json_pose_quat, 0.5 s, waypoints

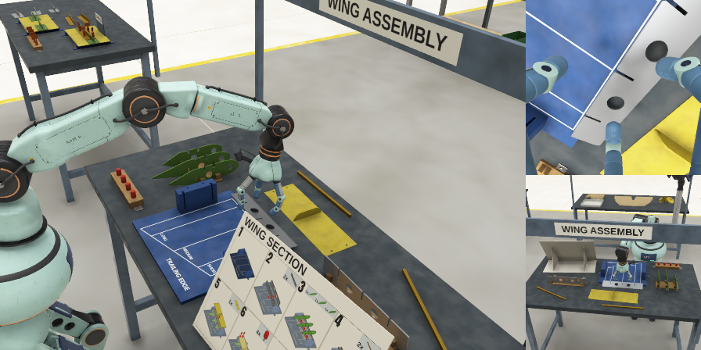R 563 -195 70, -25 0 -97, 97 2 -25, 87, tips 0 -54 147, 44 25 147, -44 26 147. Base. Camera -25 -1228 939, 42 72 -54, 86 -50 1
{"arm": {"position": [0.563, -0.195, 0.070], "rotation": [0.090, -0.693, -0.710, 0.085], "gripper": 0.087, "thumb": [0.000, -0.054, 0.147], "index": [0.044, 0.025, 0.147], "middle": [-0.044, 0.026, 0.147]}, "base": [0.000, 0.000, 0.000]}

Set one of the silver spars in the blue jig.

{"arm": {"position": [0.563, -0.195, 0.053], "rotation": [0.089, -0.701, -0.702, 0.085], "gripper": 0.088, "thumb": [0.000, -0.052, 0.147], "index": [0.045, 0.026, 0.147], "middle": [-0.045, 0.026, 0.147]}}
